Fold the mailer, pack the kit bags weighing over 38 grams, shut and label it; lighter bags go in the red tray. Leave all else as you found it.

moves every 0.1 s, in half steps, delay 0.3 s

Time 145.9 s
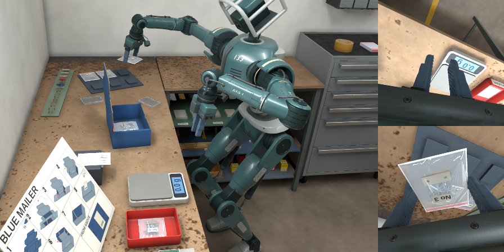C530 R434693753476597510462500408081e508653788 L516688566481598492539500408024e593648538

R547496400500442498500e479488487 Le500500502
R547496400498442498500e475486483
R548494402498442500500e471484477
R550496402500442498500e465482474
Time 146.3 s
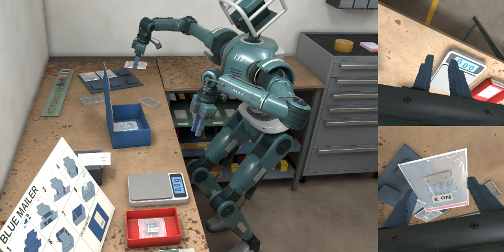C530 R444692732474596499504500400081e507653787 L516688566481598492539500408024e593648538

R550494402500442498500
R550494402500442500500
R550494404498442500500
R548496410498446498500
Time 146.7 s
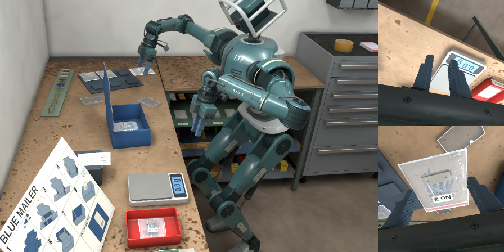C530 R454691710477597488546500411081e500649782 L516688566481598492539500408024e593648538

R529496445500468500500
R511498481500488500500
R500500500
hold
